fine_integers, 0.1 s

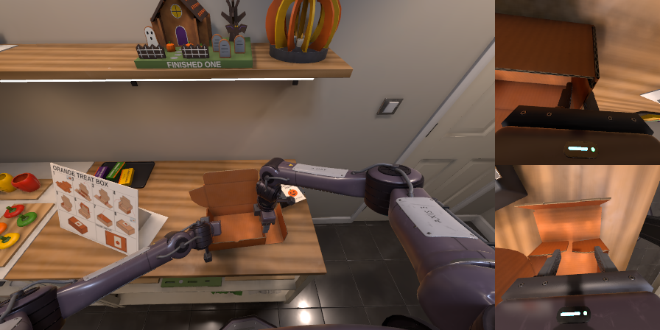R 484 -119 80, -3 3 -100, -100 -2 3, 65. L 516 106 40, 57 0 -82, -1 100 0, 20. Base. Head -7 46. Camera 133 -10 785, 69 -8 -72, -12 -99 0
48431,-11870,7967,-22353,21993,668,6548,51582,10563,4049,-108,25290,-31,1964,0,0,0,-1217,7996

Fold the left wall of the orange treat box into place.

48299,-12134,7075,-22410,22028,584,6620,51673,10898,3825,-155,25320,108,4,-5,17,3,-1217,7996
